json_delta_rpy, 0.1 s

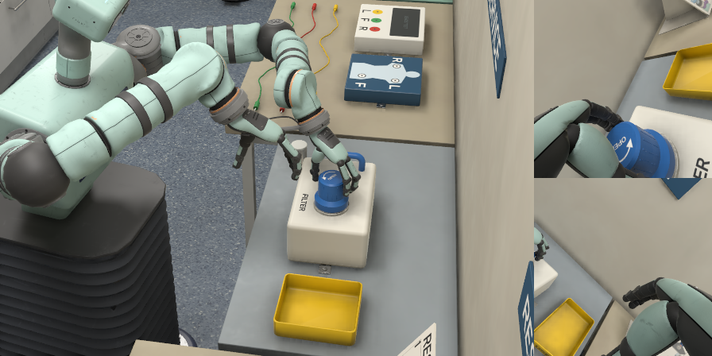R 540 -163 335, 0 0 -100, 100 9 0, 81, tips 13 -10 103, 18 89 104, 3 90 105. L 596 57 155, 0 1 -100, -95 31 1, 62, tips 13 -2 105, 18 -77 105, 4 -76 105. Base. Camera 896 -1144 1091, -27 75 -60, 95 33 -2

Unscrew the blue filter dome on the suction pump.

{"left": {"position": {"x": -0.6, "y": 0.3, "z": 0.0}, "rotation": {"roll": 0.0, "pitch": -0.1, "yaw": -11.7}}}
